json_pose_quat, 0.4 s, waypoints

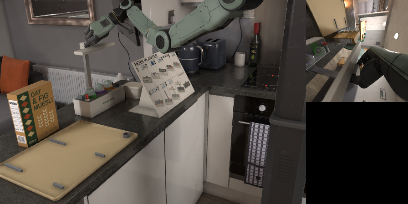R 864 -145 344, 76 2 -65, -2 100 0, 19, tips 20 29 148, 21 81 150, 8 53 76, -14 51 68. Base. Camera -173 976 603, 48 -80 -37, -86 -50 -4
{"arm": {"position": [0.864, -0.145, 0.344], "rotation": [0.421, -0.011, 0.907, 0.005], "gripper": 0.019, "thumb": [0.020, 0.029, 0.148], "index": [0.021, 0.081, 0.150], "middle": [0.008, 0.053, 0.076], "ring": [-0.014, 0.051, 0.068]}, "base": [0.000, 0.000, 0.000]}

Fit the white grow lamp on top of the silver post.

{"arm": {"position": [0.875, -0.156, 0.338], "rotation": [0.424, 0.004, 0.906, -0.005], "gripper": 0.004, "thumb": [0.027, 0.076, 0.128], "index": [0.029, 0.034, 0.127], "middle": [0.008, 0.054, 0.076], "ring": [-0.014, 0.052, 0.068]}}
